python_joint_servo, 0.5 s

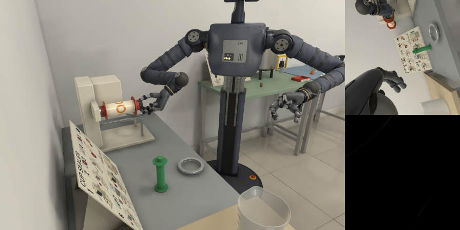R joints 32 51 -51 123 3 -112 -95, 488 -387 240, 68 -73 0, -12 -11 -99, 34, tips 15 22 124, 24 69 126, 6 73 126, -10 40 66, -21 39 60. L joints -10 66 -13 126 70 -8 -84, 498 240 246, 94 -3 -35, -2 99 -12, 58, tips 15 -10 124, 24 -83 125, 7 -83 125, -10 -40 66, -21 -39 59. Torso joints 746. Base. Camera 1432 78 634, -87 -29 -40, -30 95 -2
right.servo_j([0.565, 0.894, -0.890, 2.145, 0.057, -1.955, -1.665])
right.gripper.move(0.034)
right.move_thumb(0.015, 0.022, 0.124)
right.move_index(0.024, 0.069, 0.126)
right.move_middle(0.006, 0.073, 0.126)
right.move_ring(-0.010, 0.040, 0.066)
right.move_little(-0.021, 0.039, 0.060)
left.servo_j([-0.178, 1.158, -0.225, 2.196, 1.214, -0.141, -1.465])
left.gripper.move(0.058)
left.move_thumb(0.015, -0.010, 0.124)
left.move_index(0.024, -0.083, 0.125)
left.move_middle(0.007, -0.083, 0.125)
left.move_ring(-0.010, -0.040, 0.066)
left.move_little(-0.021, -0.039, 0.059)
torso.move(0.746)
base.move(0.000, 0.000, 0.000)

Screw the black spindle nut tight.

right.servo_j([0.451, 0.967, -0.787, 2.220, 0.052, -1.761, -1.452])
right.gripper.move(0.014)
right.move_thumb(0.017, 0.043, 0.119)
right.move_index(0.023, 0.058, 0.123)
right.move_middle(0.006, 0.063, 0.123)
right.move_ring(-0.010, 0.040, 0.062)
right.move_little(-0.020, 0.039, 0.056)
left.servo_j([-0.177, 1.154, -0.223, 2.197, 1.210, -0.146, -1.464])
left.gripper.move(0.059)
left.move_ring(-0.010, -0.040, 0.065)
left.move_little(-0.022, -0.039, 0.060)
